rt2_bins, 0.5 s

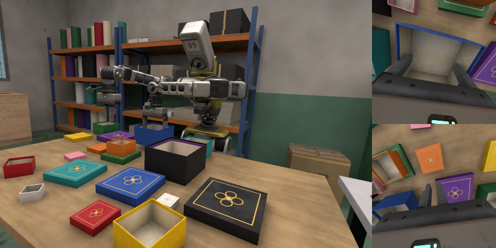R 509 -250 937, 0 0 -100, 0 -100 0, 14. L 392 -79 885, 0 0 -100, 4 -100 0, 102. Base. Camera 1082 462 1097, -87 -46 -19, -48 87 5

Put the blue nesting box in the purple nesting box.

0 128 128 128 128 128 128 224 155 169 187 128 128 128 9 128 128 128
